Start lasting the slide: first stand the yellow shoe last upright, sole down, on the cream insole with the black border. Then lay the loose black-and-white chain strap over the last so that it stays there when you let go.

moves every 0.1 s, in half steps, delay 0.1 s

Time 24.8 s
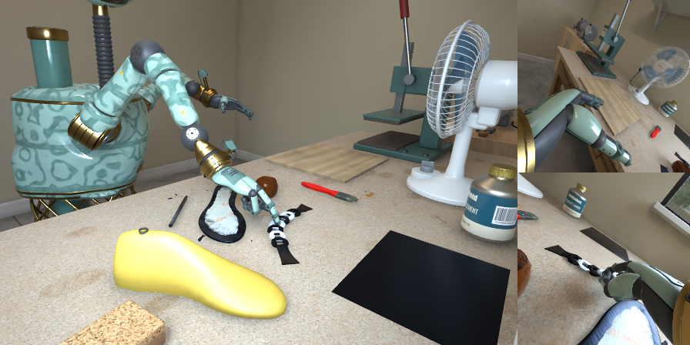C519 R504575403530595503567481428000t528566580i523589603m504533554e443502442 L488542523541529414414481452080t513510603i518411604m503411605e417523593

Ri499498500
hold
R500498500 L496496498
R500490500i500499501e503490498 L497488499e503486498
R499476498e505478497 L499476498e504474499
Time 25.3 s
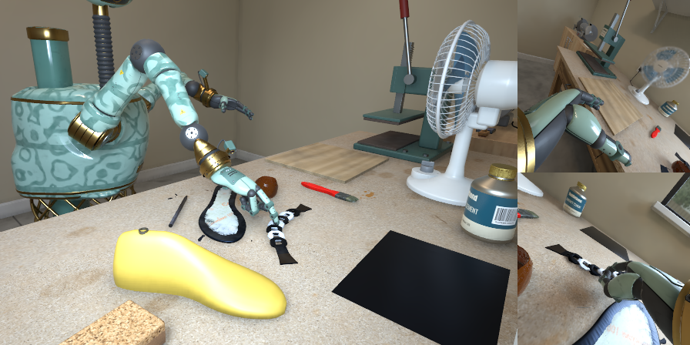C519 R503575403529596503567482428000t528566580i523589602m504533554e443501442 L488542523541529414414481452080t513510603i518411604m503411605e417523593

R497464499i501502500e503466498 L497464499e504462499
R498454501i501503499e501460497 L496454501e502456499
R498444501e496454498 L498444501e501450497
R498450501e499458498 L498450501e501452497
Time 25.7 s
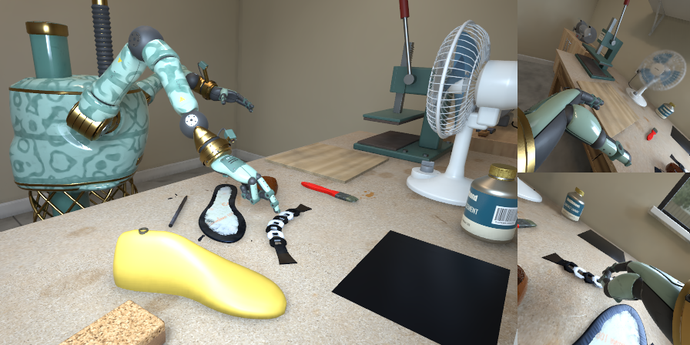C519 R503567403529596503567482428000t528566580i523590603m504533554e442494442 L488534522541530414414481452080t513510603i518411604m503411605e417515593

R497458499e503462498 L497458499e503458498
R497460499e504464499 L497460499e504460499
R499460498e504462499 L498460501e503458498
R498460501e504462499 L498458501e502458499
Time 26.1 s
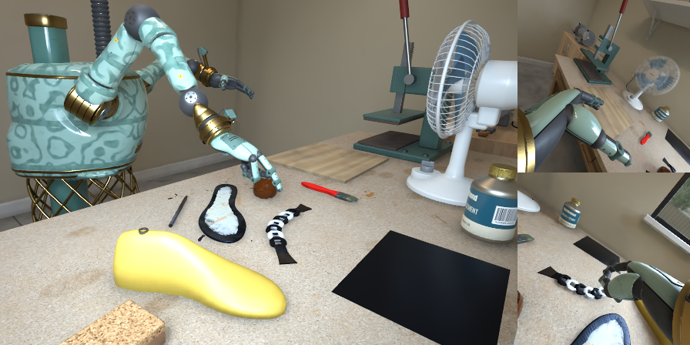C519 R503557403529596504567482428000t528566580i524592602m504533554e441484442 L488524522541530414414481452080t513510603i518411604m503411605e417506593

R498458501e504462499 L497458499e503458498
R497460499e506462501 L497460499e504460499
R497458499e504462499 L497458499e504458499
R498458501e504462499 L498458501e503458498
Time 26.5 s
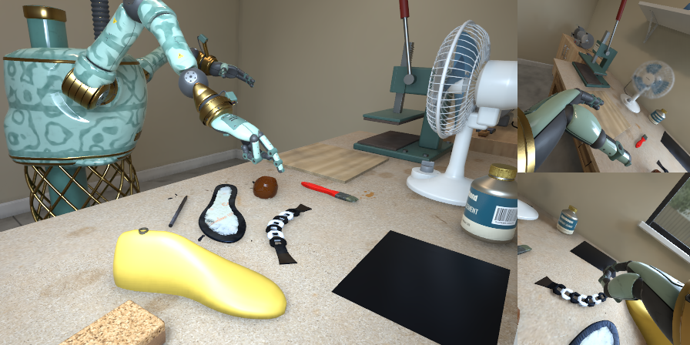C519 R503548403529596504567482428000t528566580i524592602m504533554e441475442 L488515522541530414414481452080t513510603i518411604m503411605e417496593

R498460501e504462499 L498460501e503458498
R497460499e504462499 L497460499e503458498
R497462499e507464500 L497462499e504460499
R497472499e514472503 L497472499e506466501
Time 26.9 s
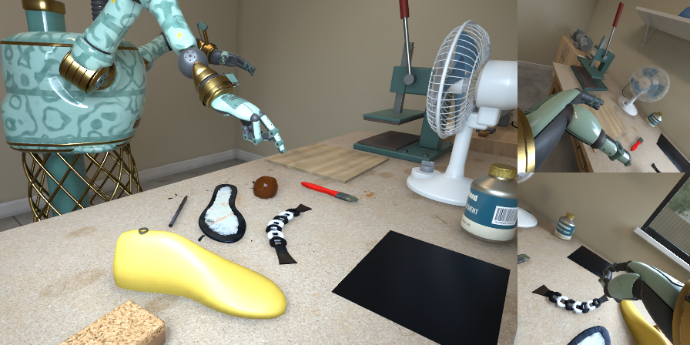C519 R503539403529596504567482428000t528566580i524592602m504533554e441466442 L488506522541529414414481452080t513510603i518411604m503411605e417487593

R497486499e511486502 L496486501e506480501
hold
R498500501 L498500501
hold
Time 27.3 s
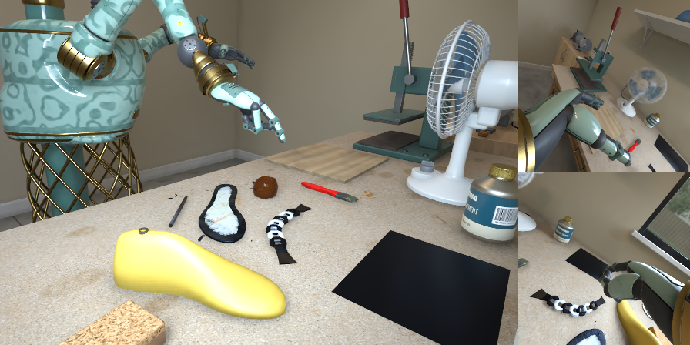C519 R503535403529596503567482428000t528566580i524592602m504533554e443461442 L488502522541529414414481452080t513510603i518411604m503411605e417483593

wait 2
Rt499498502m500500501
Rt498485514i498499501m500498511
Rt494459526i496498502m500511537
Rt490437524i495497502m499540549
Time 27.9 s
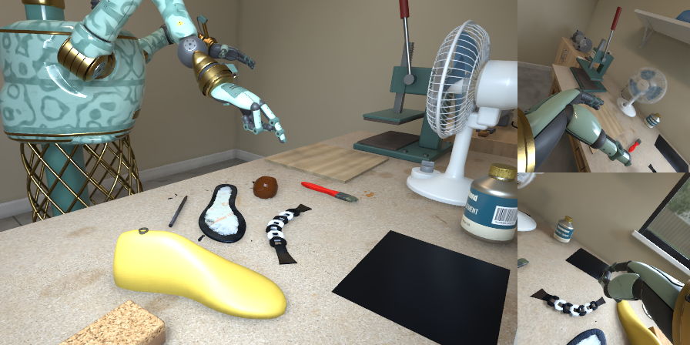C519 R503535403529596503567482428000t527563583i524592602m504533556e443461442 L488502523541529414414481452080t513510603i518411604m503411605e417483593

Rt488440512i496497501m499550539
Rt489457500m499544518
Rt493477496m499525502
Rm500514500
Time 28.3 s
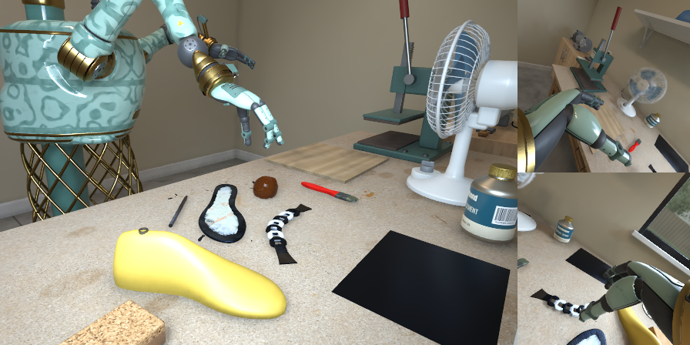C519 R503535403529596503567482428070t516500606i519589604m504575605e443461442 L488502523541529414414481452080t513510603i518411604m503411605e417483593

hold
hold
hold
hold
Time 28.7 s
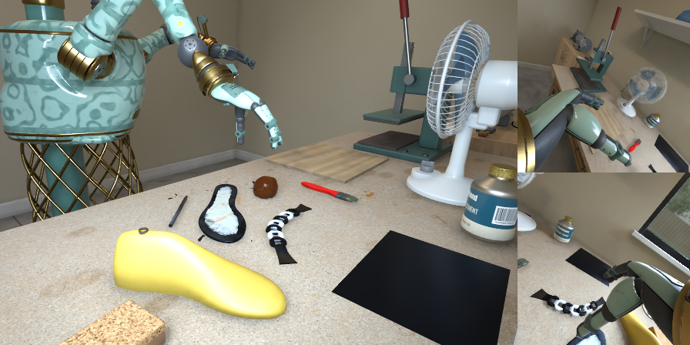C519 R503535403529596503567482428081t513490603i518589604m503589606e443461442 L488502523541529414414481452080t513510603i518411604m503411605e417483593

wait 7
R484502472503516501500t500502501i499498501m500498500
R470504443506530501500t500504501i499496501m500496499
R465506432507536503500
R465506432507536503500t500503501i500496501m500497500
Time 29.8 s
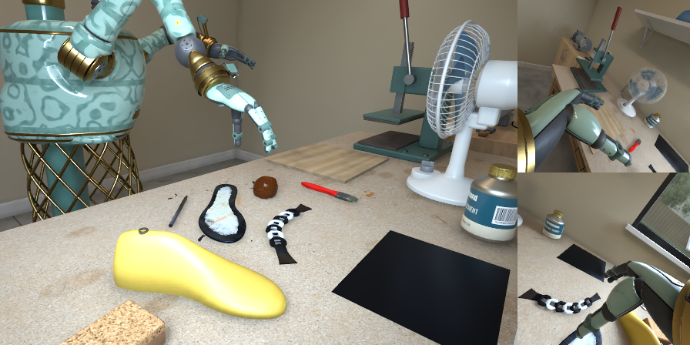C519 R501536397529596502559484421081t513491604i518587605m504588605e443462440 L488502523541529414414481452080t513510603i518411604m503411605e417483593

R465504432507536503500t500504501i500495501
R465506432507538503500t500515503i500488502m500494501
R466508434507538503500t500504500i500497500m500496500
R466508434505536504500t500513502i500492501m500494500
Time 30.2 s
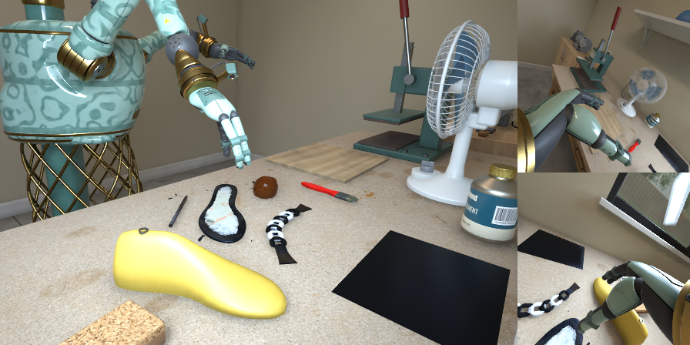C519 R493537382527596500535490407073t513497605i517580606m504584605e443464434 L488502522541529414414481452080t513510603i518411604m503411605e417483593

R466508434505536504500t500495498i500504499m500499500
R466510434505536504500t500507500i500495500m500496500
R466512434505536504500t501520499i500486500m500492500
R466514434504536502500t500495499i500504499m500502500
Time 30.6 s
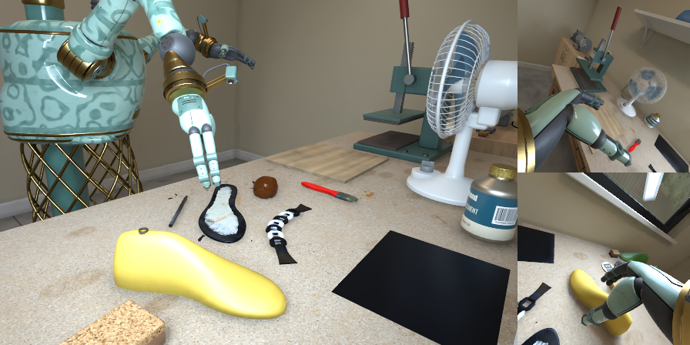C519 R486539367524597498508496400063t513502606i517577606m504579605e444468427 L488502522541530414414481452080t513510603i518411604m503411605e417483593

R464514435504536502500m500504500
R467512440505534504500
R480506466503520501500
R492500491500506500500
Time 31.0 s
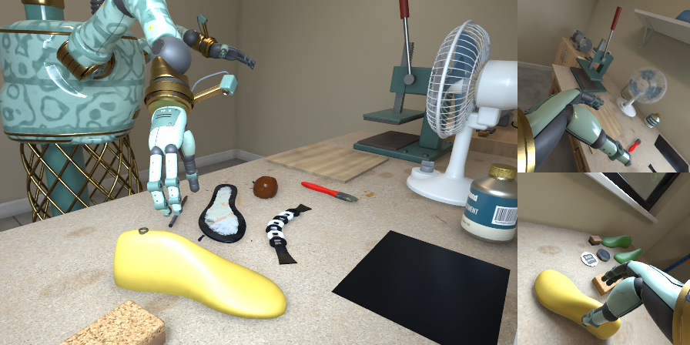C519 R479543352521598496481500402067t512500605i517580605m504580605e445477419 L488502522541530414414481452080t513510603i518411604m503411605e417483593

hold
hold
hold
hold
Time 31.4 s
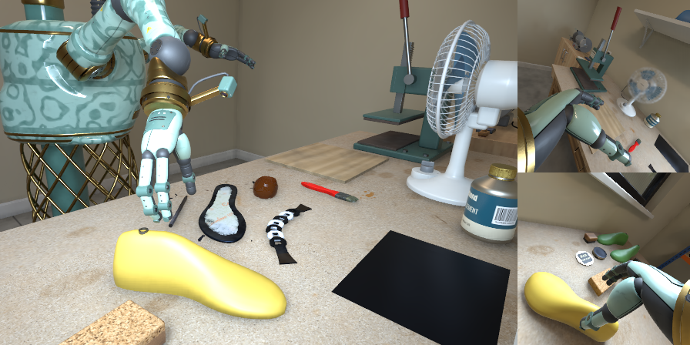C519 R478543351520598496479500402071t512498605i517581605m504581605e445477418 L488502522541529414414481452080t513510603i518411604m503411605e417483593

R498500501
hold
R499498503
hold
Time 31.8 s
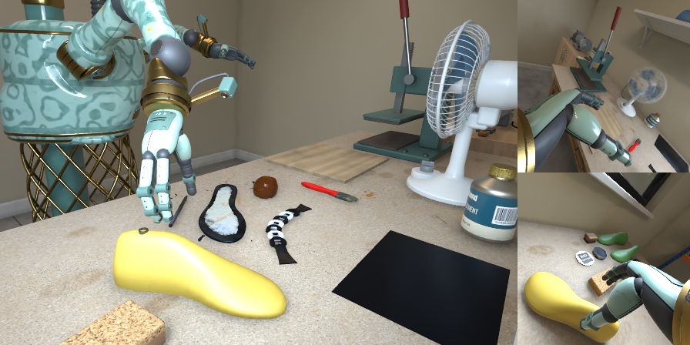C519 R478543351520598496479500402071t513498605i517581605m504581605e445478418 L488502522541530414414481452080t513510603i518411604m503411605e417483593

hold
hold
R501534502500502500500t500502500i500497500m500499500
R506570501t500512501i500491501m500496500
R506576498t500503501i500497501m500499500
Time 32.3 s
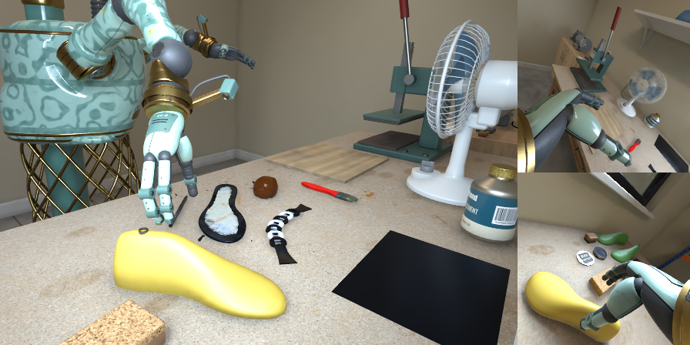C519 R479546351520598496478500402070t513498605i517580605m504581605e446480418 L488502522541529414414481452080t513510603i518411604m503411605e417483593

R506568498499502498500t501515501i500490501m500494500
R506562501t500497499i500502500m500499500
R504554502t500507500i500494500m500496500
R501540502t501520497i500486499m500491499
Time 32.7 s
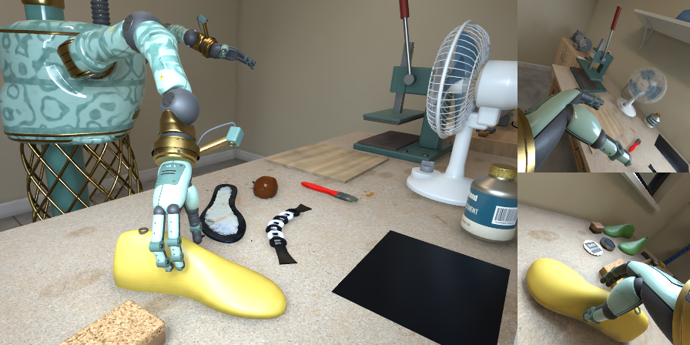C519 R481562350520598495477500403053t513509606i517572606m504576605e450492416 L488502522541530414414481452080t513510603i518411604m503411605e417483593

R499526503t500495499i500504499m500501500
R499516503t500493499
Rt500501500i500496500m500497500
Rt501522498i500483499m500488499 L502500496
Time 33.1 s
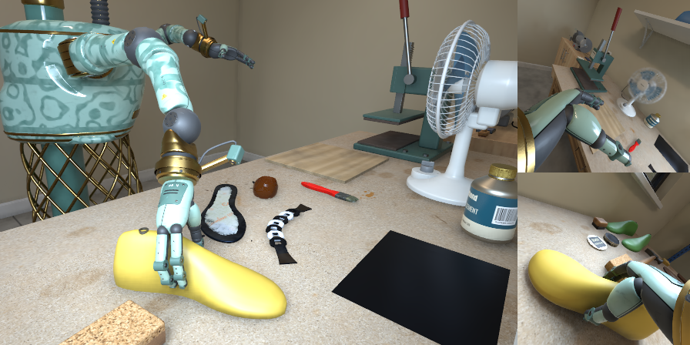C519 R481568351521598495477500403058t513506605i518576606m504575605e450498415 L487502523541529414414481452080t513510603i518411604m503411605e417483593

Rt503539491i499472496m500483497
Rt504542489i499472495m500485497
Rt504543487i499471494m500484496
hold
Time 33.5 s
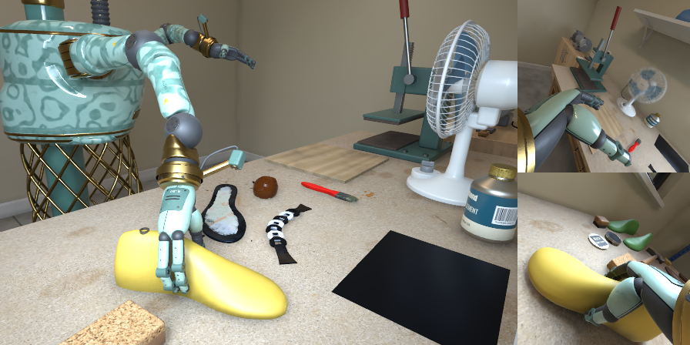C519 R482569350521598495477500403052t513507605i517572605m504571605e450498415 L488502522541530414414481452080t513510603i518411604m503411605e417483593

hold
hold
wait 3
R495494503
hold
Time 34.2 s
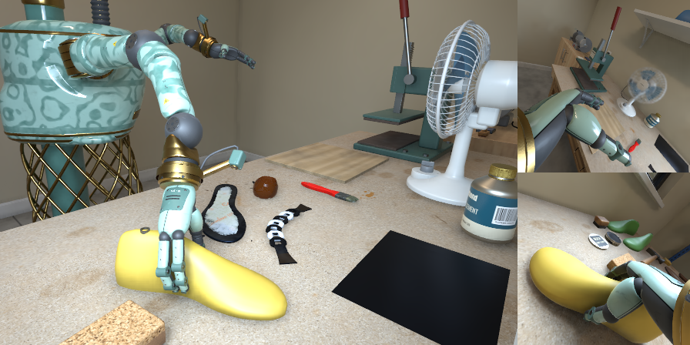C519 R482569350521598495477500403051t513508605i517572605m503571605e450498415 L488502522541530414414481452080t513510603i518411604m503411605e417483593

R496494505
hold
hold
R497480502
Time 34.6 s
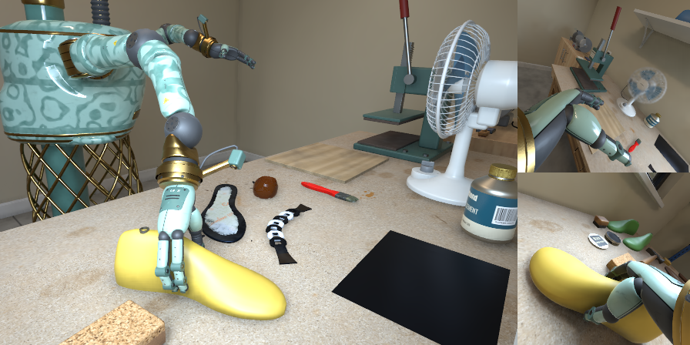C519 R482569350521598495477500403051t513508605i517572605m503571605e451498416 L488502522541530414414481452080t513510603i518411604m503411605e417483593

R496466505
R497460514500502500500
R498458526500506500500e505468518
R500460548500518500500e517468539
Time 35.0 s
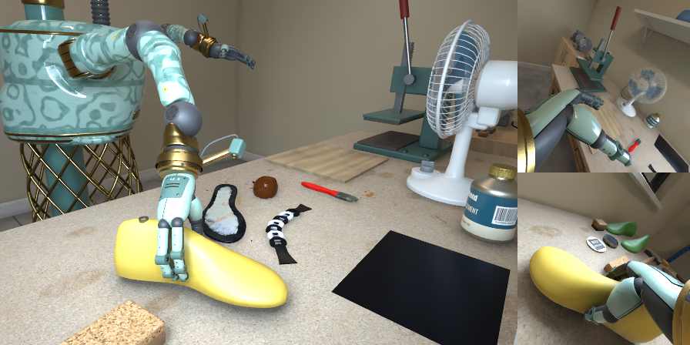C519 R482564351521598495476500403051t513508605i517572605m503571605e451493417 L488502522541530414414481452080t513510603i518411604m503411605e417483593

R501468567498528501500e527476559
R501482571498534501500
R500494569500536500500t502542487
R501500567502538499500
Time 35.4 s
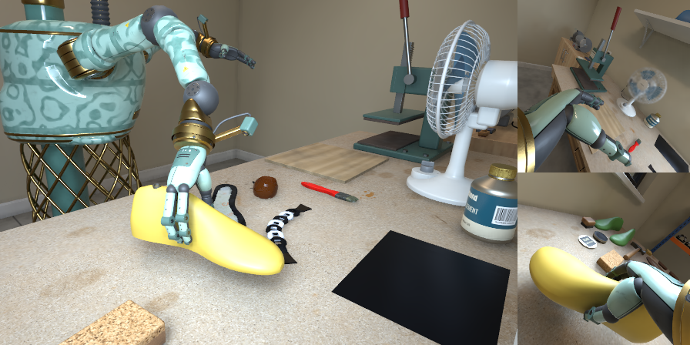C519 R483557363519598491459499409051t513508605i517572605m503571605e455487428 L488502522541530414414481452080t513510603i518411604m503411605e417483593

R501500567502538499500
R501500567501538502500
R502498568501536502500
R500498569500536500500
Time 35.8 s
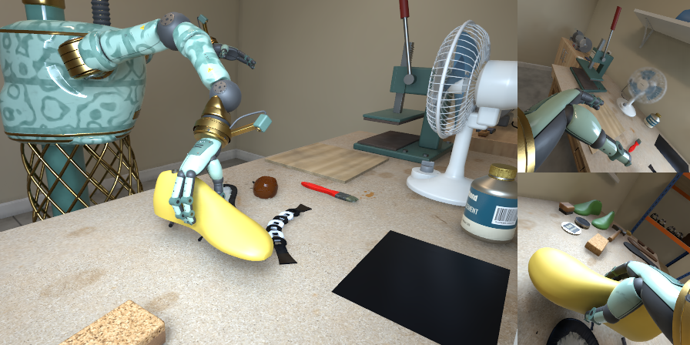C519 R484558376516598486435500424051t511508605i517572605m503571605e459489439 L488502522541530414414481452080t513510603i518411604m503411605e417483593

R502498568502538499500
R502500568503538501500
R501500567503536501500
R501500567500536500500
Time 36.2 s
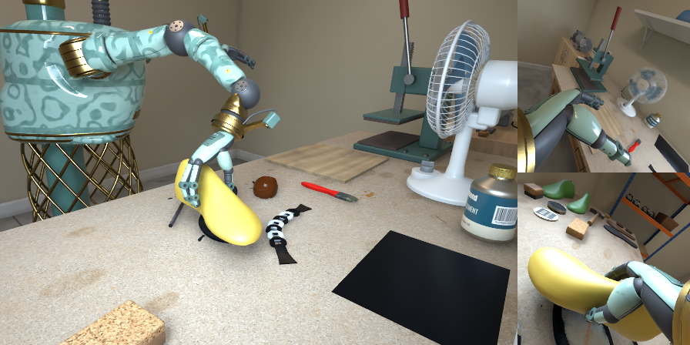C519 R485558391512598482416500445051t511508605i517572605m503571605e461491445 L488502522541530414414481452080t513510603i518411604m503411605e417483593

R501498567500538500500
R499498568502536499500
R499500568502534499500
R500500565501532502500
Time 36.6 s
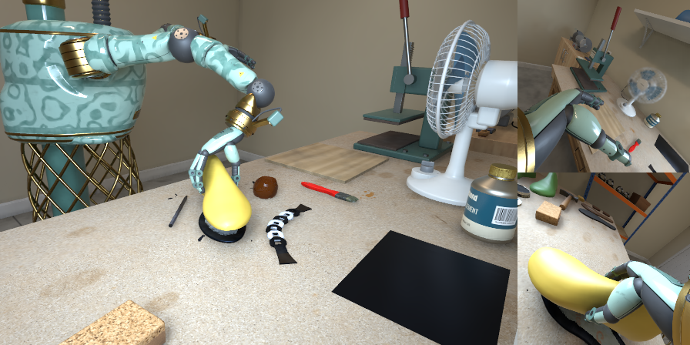C519 R486558405507598479405500470051t511508605i517572605m503571605e461495449 L488502522541530414414481452080t513510603i518411604m503411605e417483593

R500498558501526502500t505542487
R497496535502514499500
R494498513
hold
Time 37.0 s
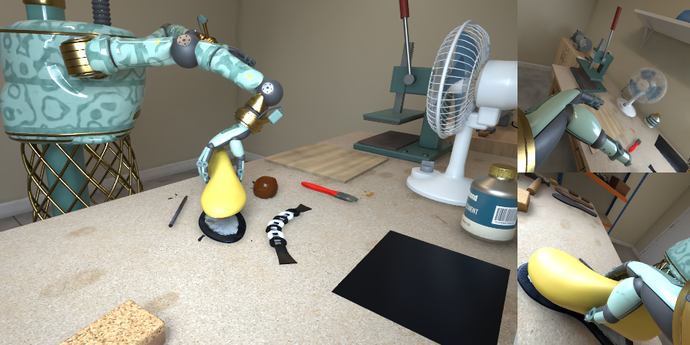C519 R487559416503598479401500488051t511508605i517572605m503571605e462497451 L488502522541530414414481452080t513510603i518411604m503411605e417483593

hold
R494496502
hold
R494504502
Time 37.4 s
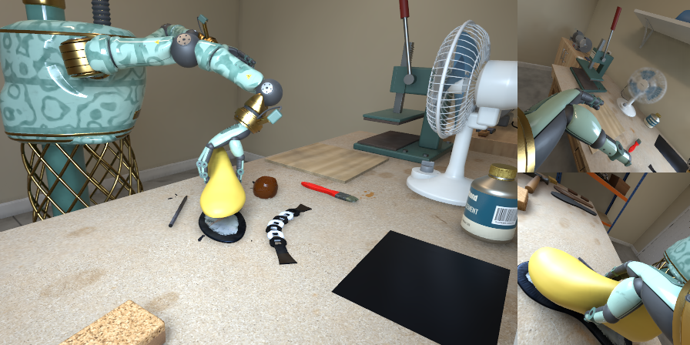C519 R486559416503598479401500488051t512508605i517572605m503571605e462497451 L488502522541530414414481452080t513510603i518411604m503411605e417483593

R493516500
R492524498
R493528497
R492528498t502522497i500485499m500492499
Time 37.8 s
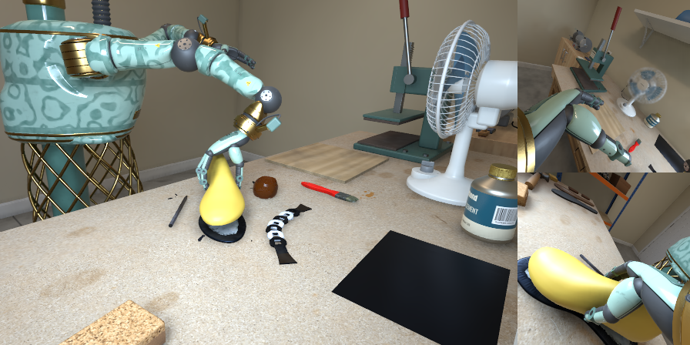C519 R486563416503598479401500488051t512508605i517572605m503571605e462499450 L488502522541530414414481452080t513510603i518411604m503411605e417483593

R492520498t500501500i500499500m500499500
R493508500t500499500i500502500m500502500
Rt500498500i500503500m500503500
Rt500498500i500504500m500504500
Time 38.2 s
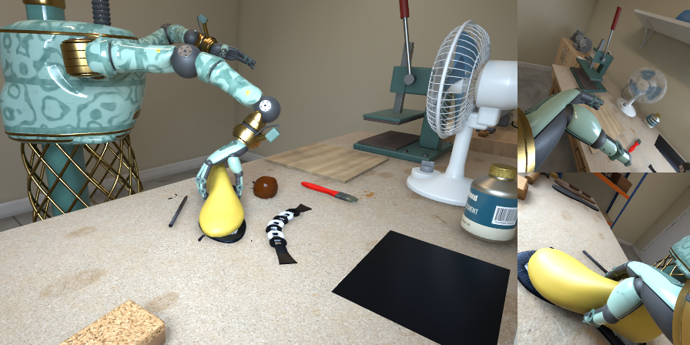C519 R486567415503598479401500488056t512504605i517574605m503572605e462503449 L488502522541530414414481452080t513510603i518411604m503411605e417483593

Rt500492499i500508500m500508500
R496500501t501493499i501505500m500505500
Rt501497500i501501500m500502500
Rt501501500i501497500
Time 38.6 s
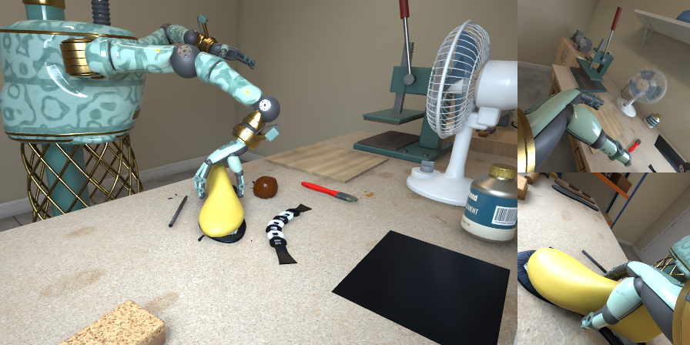C519 R486567416503598479401500488069t512498604i517580606m503579605e462503449 L488502523541529414414481452080t513510603i518411604m503411605e417483593

Rt500503500
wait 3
R493502497
hold
hold
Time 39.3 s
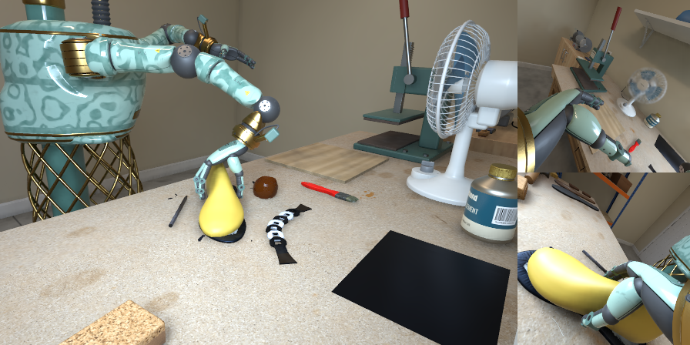C519 R485568415503598479401500488064t512501604i518577606m503578605e462503449 L488502523541529414414481452080t513510603i518411604m503411605e417483593

hold
R496474501t500499500i500501500m501501500
R495448503t500498500i500503500m501502500
R494432506
R494422506500498500500t500497500m500502500
